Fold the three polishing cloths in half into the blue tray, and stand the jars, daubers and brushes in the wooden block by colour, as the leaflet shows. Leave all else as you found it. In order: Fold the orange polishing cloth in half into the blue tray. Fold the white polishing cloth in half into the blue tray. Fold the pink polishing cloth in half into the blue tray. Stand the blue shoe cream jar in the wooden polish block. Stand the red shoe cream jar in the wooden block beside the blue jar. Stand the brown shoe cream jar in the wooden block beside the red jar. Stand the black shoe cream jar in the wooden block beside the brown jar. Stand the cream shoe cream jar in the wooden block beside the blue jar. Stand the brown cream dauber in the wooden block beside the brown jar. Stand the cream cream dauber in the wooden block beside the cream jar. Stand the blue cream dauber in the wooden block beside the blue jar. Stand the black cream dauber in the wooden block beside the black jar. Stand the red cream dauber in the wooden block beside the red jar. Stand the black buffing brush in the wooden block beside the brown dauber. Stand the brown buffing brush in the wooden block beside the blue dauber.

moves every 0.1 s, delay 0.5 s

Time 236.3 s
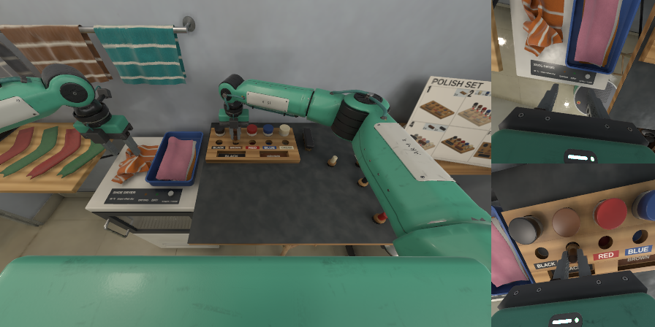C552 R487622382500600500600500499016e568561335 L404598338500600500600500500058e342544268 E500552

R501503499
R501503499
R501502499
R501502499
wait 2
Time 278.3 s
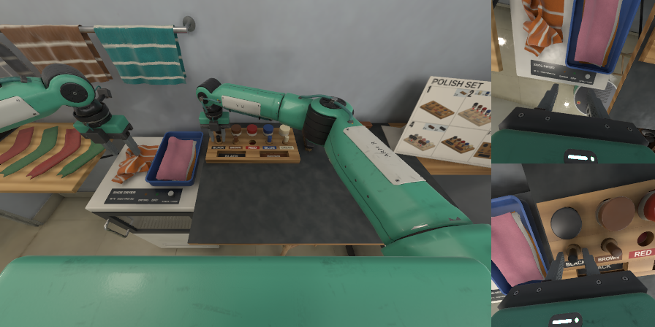C552 R469625382500600500600500500036e549564335 L404598338500600500600500500058e342544268 E500552

R501492499
R501485499
R501481499
R502481498
R508484493
R517487486
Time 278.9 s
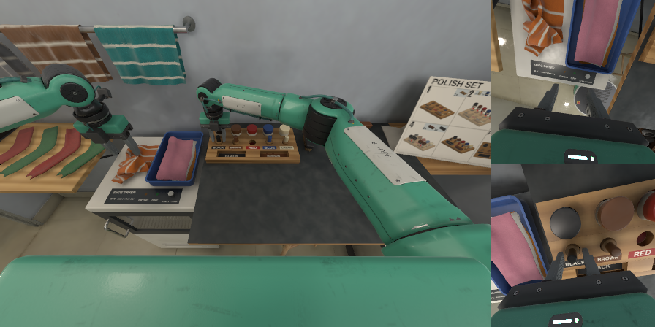C552 R469625382500600500600500500036e550564335 L404598338500600500600500500058e342544268 E500552

R530489477
R539490470
R542493468
R542496468
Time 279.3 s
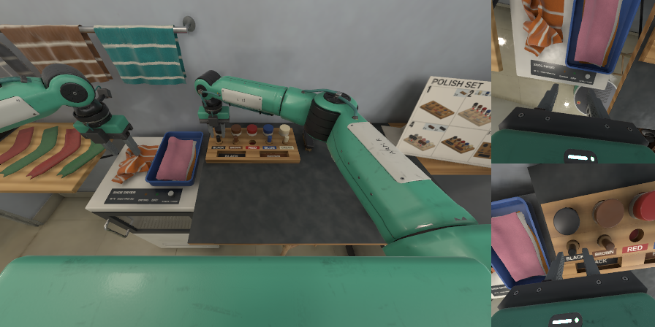C552 R469618382500600500600500500036e550560335 L404598338500600500600500500058e342544268 E500552

R540498471
R540499473
R541500474
R542500474
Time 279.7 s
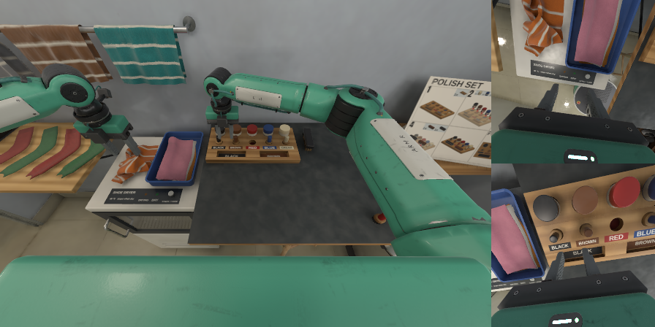C552 R480613373500600501600500500036e566558336 L404598338500600500600500500058e342544268 E500552

R542500473
R543500473
R542499475
R543499475
